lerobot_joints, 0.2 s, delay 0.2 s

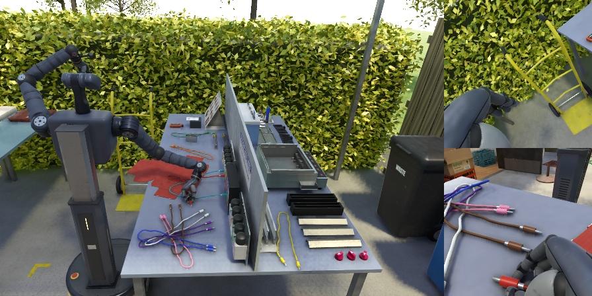R joints 35 18 113 87 -89 -94 149, -43 -565 13, -58 -19 -79, -27 96 -3, 0, tips 16 37 123, 16 59 124, 6 44 63, -10 42 56, -22 41 51. L joints 129 33 -83 85 91 -99 52, 530 143 589, 0 0 -100, -100 0 0, 96, tips 15 12 123, 21 -106 124, 4 -106 125, -13 -107 122, -28 -104 102. Torso joints 761. Base. Camera -1448 -628 1081, 89 -7 -45, -6 -100 4
{"right_j1.pos": 35.2, "right_j2.pos": 18.2, "right_j3.pos": 113.1, "right_j4.pos": 87.1, "right_j5.pos": -88.5, "right_j6.pos": -94.2, "right_j7.pos": 149.4, "right_grip.pos": 0, "right_thumb_x.pos": 16.0, "right_thumb_y.pos": 36.7, "right_thumb_z.pos": 122.7, "right_index_x.pos": 15.8, "right_index_y.pos": 59.3, "right_index_z.pos": 123.8, "right_middle_x.pos": 6.5, "right_middle_y.pos": 44.4, "right_middle_z.pos": 62.9, "right_ring_x.pos": -10.2, "right_ring_y.pos": 41.9, "right_ring_z.pos": 56.4, "right_little_x.pos": -21.6, "right_little_y.pos": 40.8, "right_little_z.pos": 51.4, "left_j1.pos": 129.2, "left_j2.pos": 33.1, "left_j3.pos": -82.8, "left_j4.pos": 85.2, "left_j5.pos": 91.2, "left_j6.pos": -98.6, "left_j7.pos": 52.4, "left_grip.pos": 100, "left_thumb_x.pos": 15.1, "left_thumb_y.pos": 12.0, "left_thumb_z.pos": 123.1, "left_index_x.pos": 21.1, "left_index_y.pos": -105.6, "left_index_z.pos": 124.2, "left_middle_x.pos": 4.0, "left_middle_y.pos": -106.2, "left_middle_z.pos": 125.3, "left_ring_x.pos": -12.5, "left_ring_y.pos": -106.9, "left_ring_z.pos": 121.5, "left_little_x.pos": -28.1, "left_little_y.pos": -104.4, "left_little_z.pos": 102.2, "t1.pos": 761.1, "forward.pos": 0.0, "left.pos": 0.0, "turn_left.pos": 0.0}

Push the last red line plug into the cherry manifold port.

{"right_j1.pos": 34.1, "right_j2.pos": 18.6, "right_j3.pos": 110.4, "right_j4.pos": 91.6, "right_j5.pos": -89.0, "right_j6.pos": -92.4, "right_j7.pos": 138.9, "right_grip.pos": 0, "right_thumb_x.pos": 17.5, "right_thumb_y.pos": 53.7, "right_thumb_z.pos": 116.7, "right_index_x.pos": 19.3, "right_index_y.pos": 41.4, "right_index_z.pos": 116.9, "right_middle_x.pos": 6.5, "right_middle_y.pos": 45.6, "right_middle_z.pos": 61.8, "right_ring_x.pos": -10.2, "right_ring_y.pos": 43.3, "right_ring_z.pos": 55.0, "right_little_x.pos": -21.5, "right_little_y.pos": 41.7, "right_little_z.pos": 50.5, "left_j1.pos": 129.2, "left_j2.pos": 33.1, "left_j3.pos": -82.7, "left_j4.pos": 85.3, "left_j5.pos": 91.2, "left_j6.pos": -98.6, "left_j7.pos": 52.4, "left_grip.pos": 100, "left_thumb_x.pos": 15.1, "left_thumb_y.pos": 12.0, "left_thumb_z.pos": 123.1, "left_index_x.pos": 21.1, "left_index_y.pos": -105.6, "left_index_z.pos": 124.2, "left_middle_x.pos": 4.0, "left_middle_y.pos": -106.2, "left_middle_z.pos": 125.3, "left_ring_x.pos": -12.5, "left_ring_y.pos": -106.9, "left_ring_z.pos": 121.5, "left_little_x.pos": -28.1, "left_little_y.pos": -104.4, "left_little_z.pos": 102.2, "t1.pos": 761.0, "forward.pos": 0.0, "left.pos": 0.0, "turn_left.pos": 0.0}
